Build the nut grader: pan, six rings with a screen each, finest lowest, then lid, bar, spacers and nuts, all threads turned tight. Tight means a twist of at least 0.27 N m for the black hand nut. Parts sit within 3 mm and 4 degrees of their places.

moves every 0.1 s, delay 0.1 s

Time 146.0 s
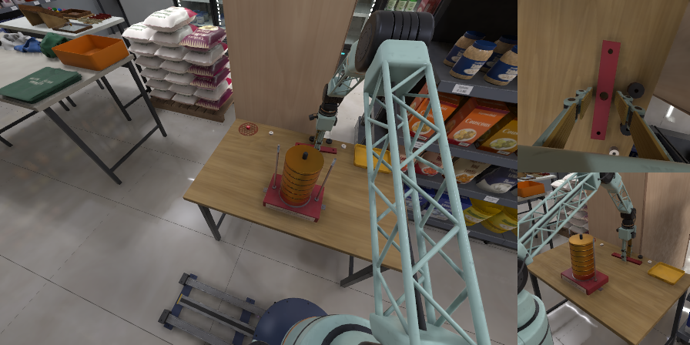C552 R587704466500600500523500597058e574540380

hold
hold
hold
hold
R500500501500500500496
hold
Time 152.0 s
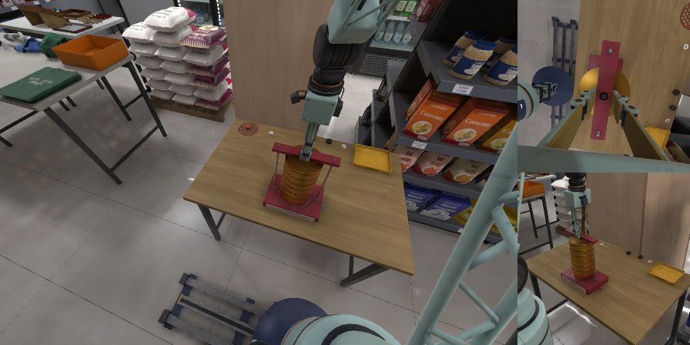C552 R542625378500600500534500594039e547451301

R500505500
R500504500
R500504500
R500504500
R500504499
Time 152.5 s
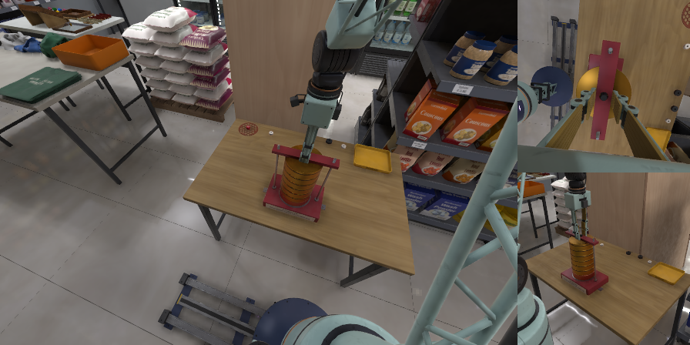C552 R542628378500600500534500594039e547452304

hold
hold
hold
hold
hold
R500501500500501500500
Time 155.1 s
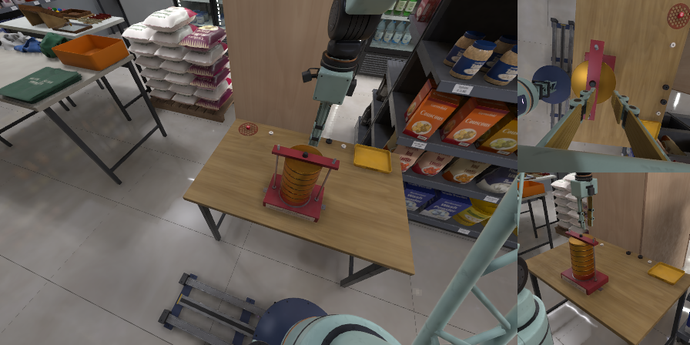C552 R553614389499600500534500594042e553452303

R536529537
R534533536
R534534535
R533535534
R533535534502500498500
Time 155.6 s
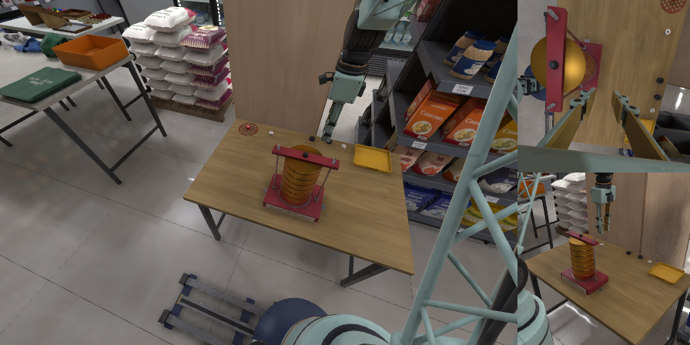C552 R569627406498600498534502594042e561462320

R533536534
R532536533
R533536533
R533536534
R533536534
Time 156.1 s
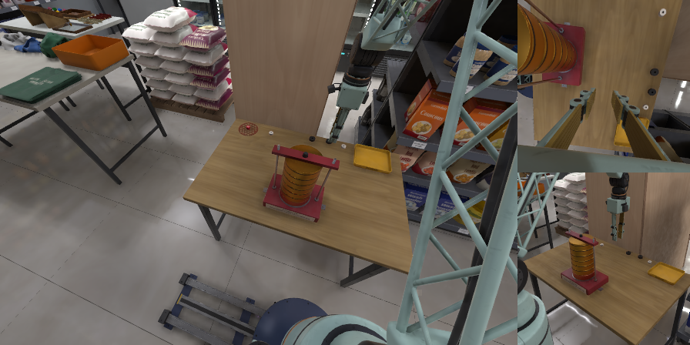C552 R587646424499600498534502594042e573483343

R533537533
R532537533
R532536534
R532536534
R532537534
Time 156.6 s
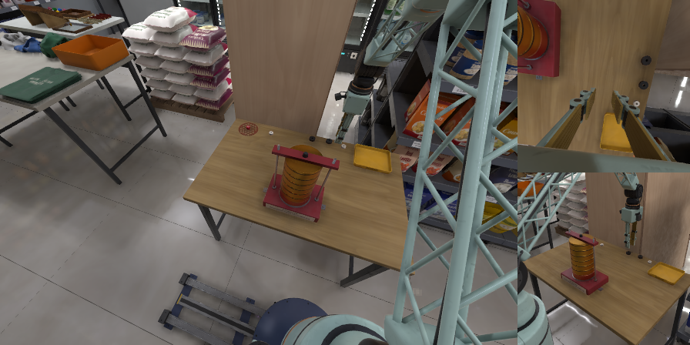C552 R602662439499600498534502594042e582499355

R533538533
R532538533
R532538533
R531538532
R529537530
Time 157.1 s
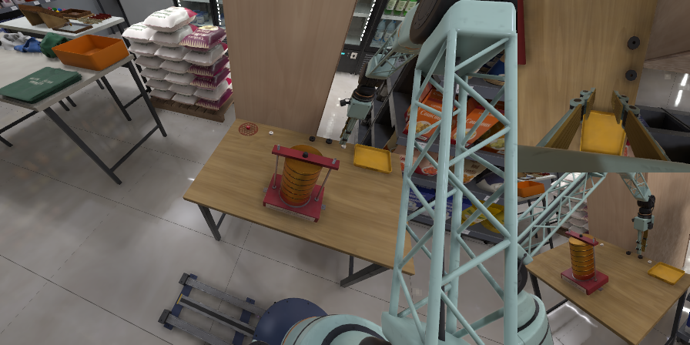C552 R618680456499600498534502594042e592524368

R525534527
R520529521
R516524516
R510517510
R505512505
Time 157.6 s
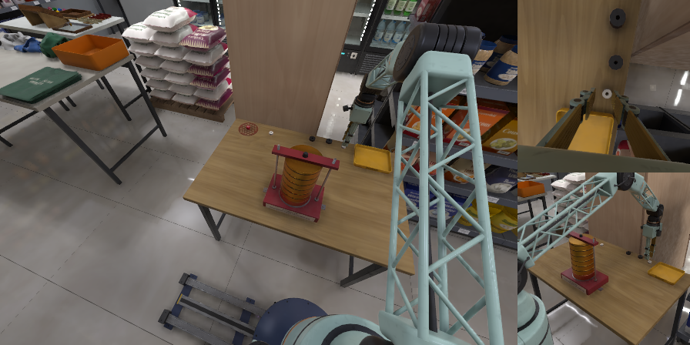C552 R630695468499600498534502594042e599547376

R502506502
hold
R500501500
hold
hold
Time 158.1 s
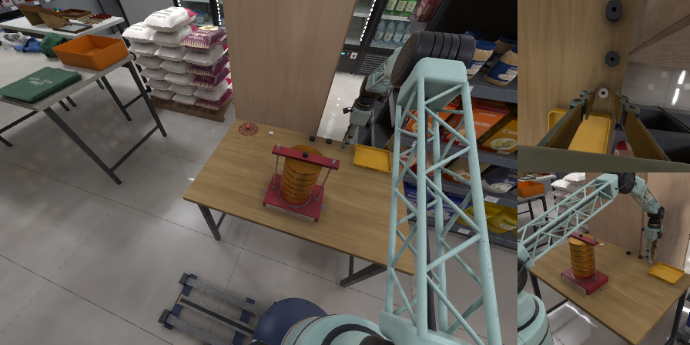C552 R631698470500600500534500594042e600549376

R500504500
R500507500
R500512500
R500512499
R500511499
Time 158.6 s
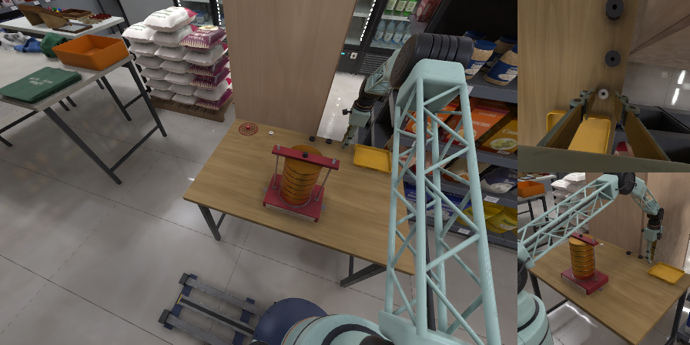C552 R631701470500600500534500594042e600551377

R501507500
hold
R500501500
hold
R500500500500500500482
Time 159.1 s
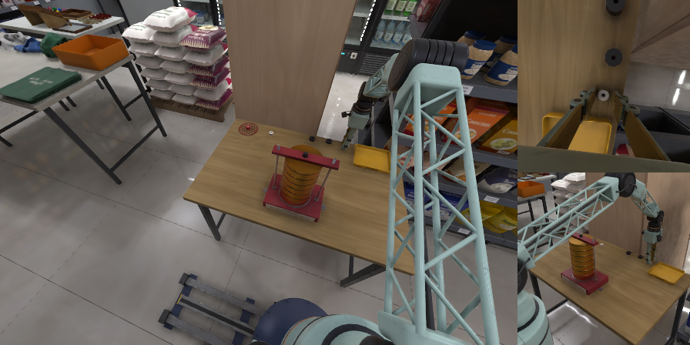C552 R631704469500600500534500594042e600553377

R500500500
hold
hold
hold
hold
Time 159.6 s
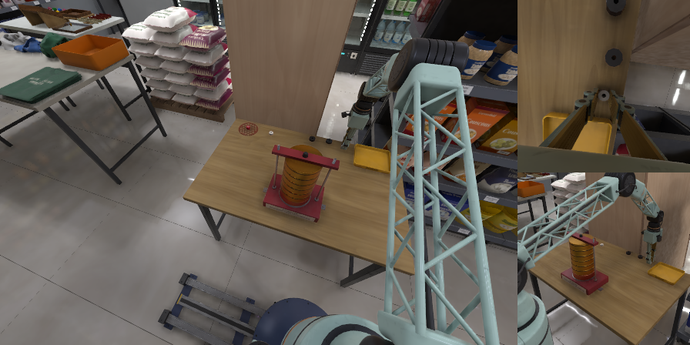C552 R631704469500600500534500594027e600553377

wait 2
R499495499
R498488497
R493478489
R488471480
R482465470
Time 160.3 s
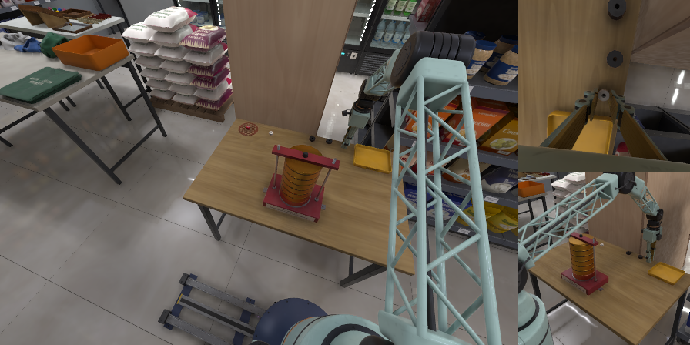C552 R629699466500600501534499594027e598542374

R478460465
R476459462
R476459462
R477461462
R477461462
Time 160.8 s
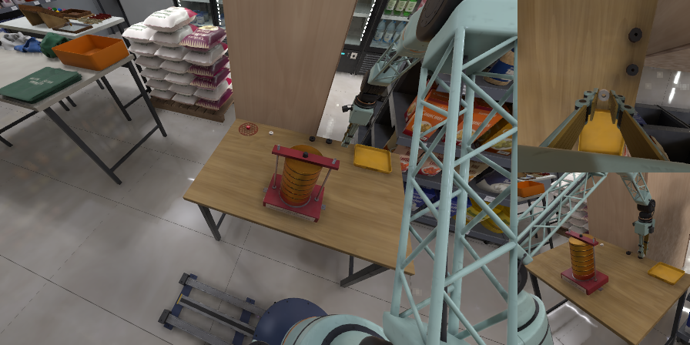C552 R619681450501600503534497594027e592517364

R476461462
R476461462
R476461461
R476461461
R476461462
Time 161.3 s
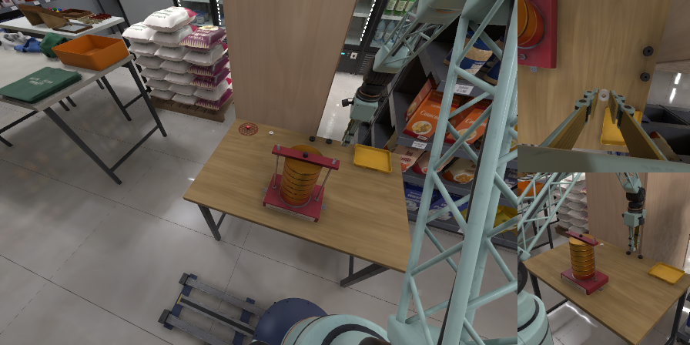C552 R607661431501600503534497594027e584492349

R476461463
R475462461
R474464460
R474466459
R474466459
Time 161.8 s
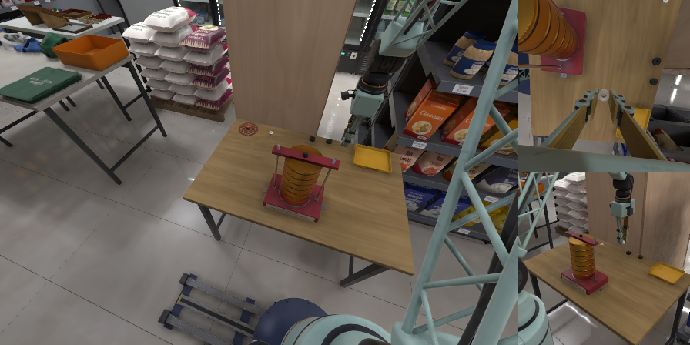C552 R592640409501600503535497594027e572468326

R474467458
R474467457
R473469457
R473469457
R474473459
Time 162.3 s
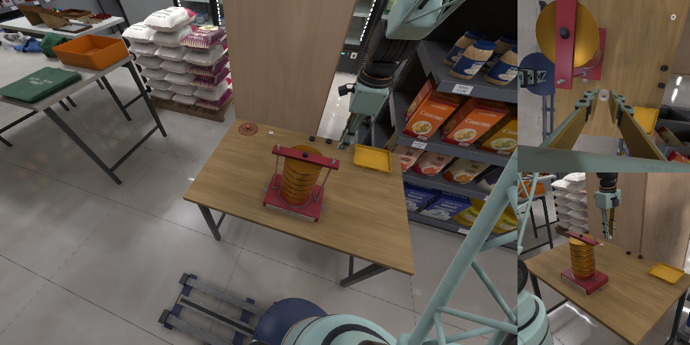C552 R578623387501600502535497594027e563452302

R476479462
R480488468
R484497474
R490504484
R495507494
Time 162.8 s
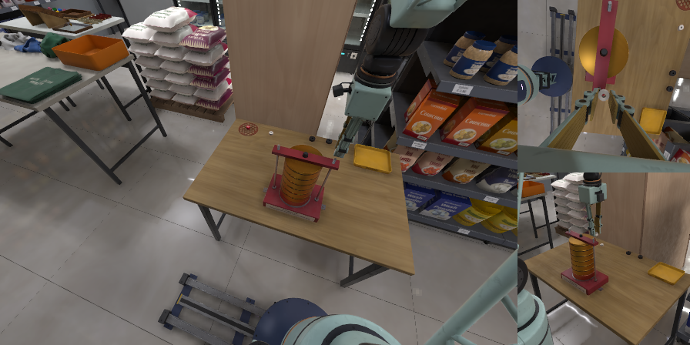C552 R568616371501600502534498594027e558446289

R499506499
hold
hold
hold
hold
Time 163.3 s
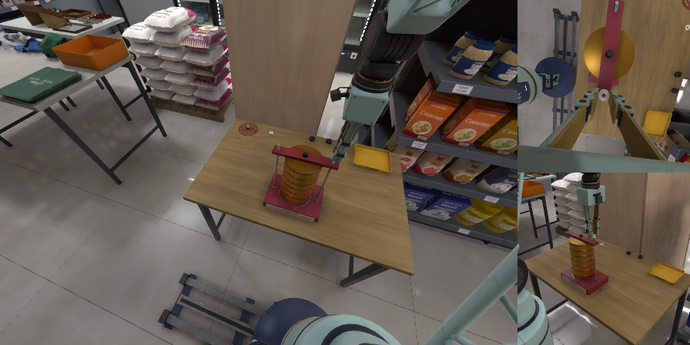C552 R567618369500600500534500594027e558446290

R500502500
R500504500
R500505501
R500505500
R500505500
R500504500
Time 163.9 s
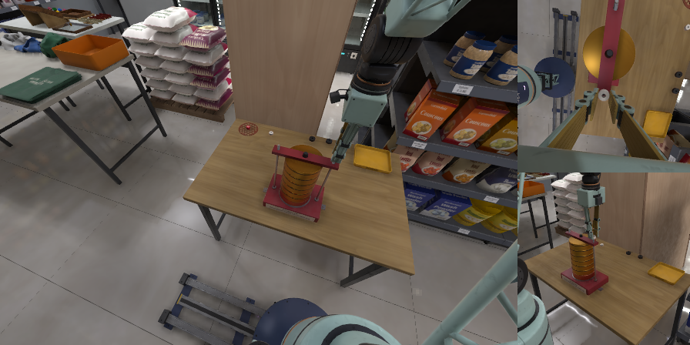C552 R567620369500600500534500594027e558447292

R500504500
R500504500
R500505500
R500505500
R500506500
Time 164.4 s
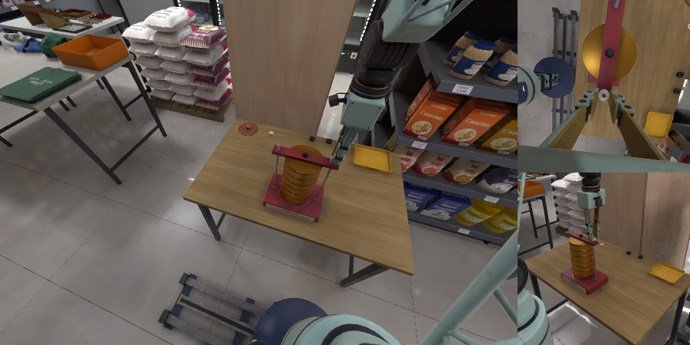C552 R567622369500600500534500594027e558448294

R500506500
R500505500
R500505500
hold
hold
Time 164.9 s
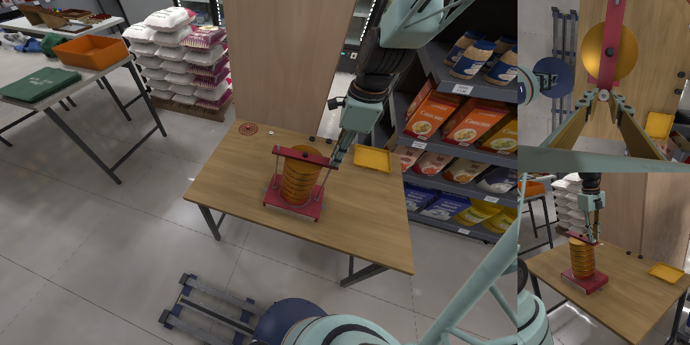C552 R567625369500600500534500594027e558448296

hold
R500500500500500500511
hold
hold
hold
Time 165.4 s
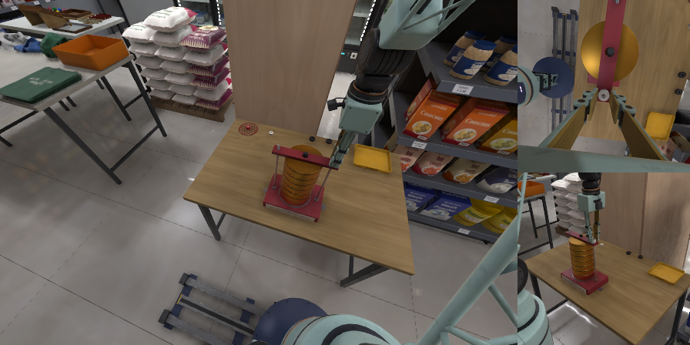C552 R567625369500600500534500594038e558448296

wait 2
R500494500
R500487501500500500504
R498475504
R496468511
R490473528
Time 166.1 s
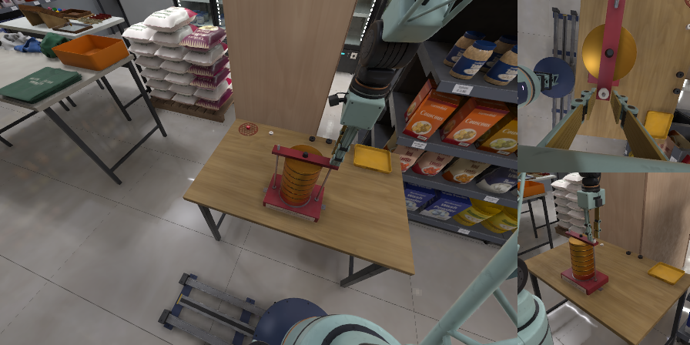C552 R567620370500600500534500594039e558447292

R484487544
R480504555
R480513554
R480521554
R480525554
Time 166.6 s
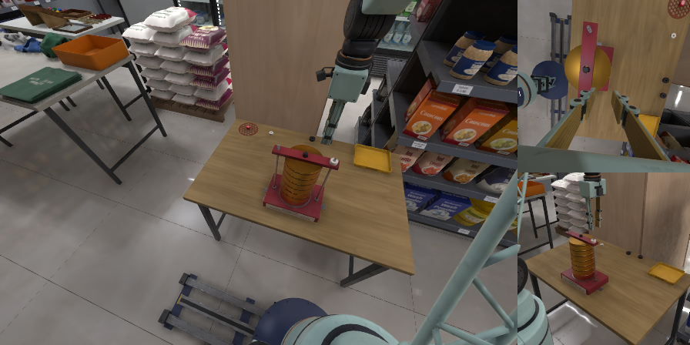C552 R560615390501600499534501594042e555452303

R481528551
R482531549
R483535547
R483538546
R484539545
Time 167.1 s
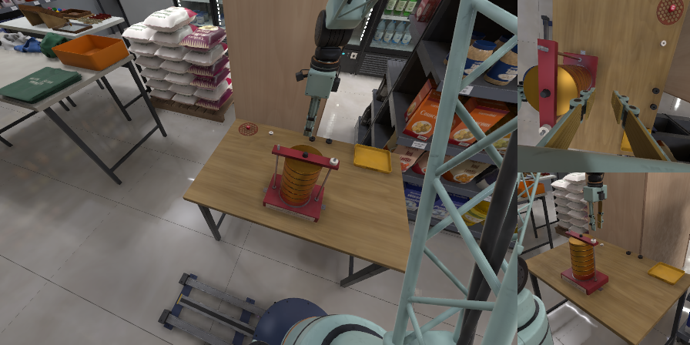C552 R550629416500600498534502594042e550468328

R484540545
R484539545
R484539545
R484538546
R483537546
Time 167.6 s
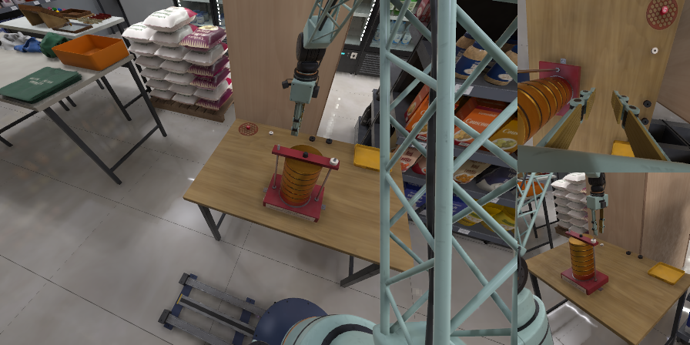C552 R543648439500600497534502594042e546488350

R483537547
R483536547
R483536547
R483536548
R483537548
